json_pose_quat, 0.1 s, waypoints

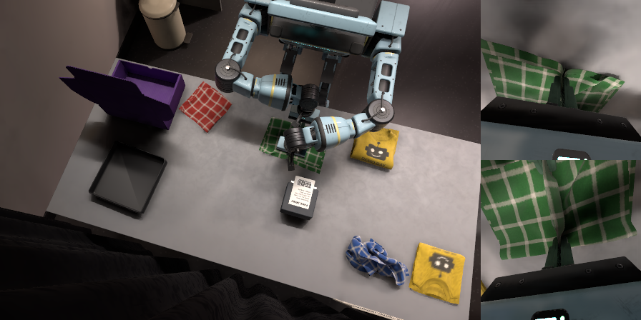R 445 33 822, 17 0 -99, -5 -100 -1, 3. L 565 21 821, -10 0 -100, -5 -100 1, 4. Base. Camera 1033 3 2142, -28 -12 -95, -28 96 -4
{"right": {"position": [0.445, 0.033, 0.822], "rotation": [0.002, -0.996, 0.024, -0.085], "gripper": 0.003}, "left": {"position": [0.565, 0.021, 0.821], "rotation": [0.002, 0.999, -0.025, -0.048], "gripper": 0.004}, "base": [0.000, 0.000, 0.000]}

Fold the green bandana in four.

{"right": {"position": [0.445, 0.032, 0.857], "rotation": [0.004, -0.996, 0.019, -0.086], "gripper": 0.006}, "left": {"position": [0.566, 0.021, 0.858], "rotation": [0.002, 0.999, -0.019, -0.045], "gripper": 0.005}}
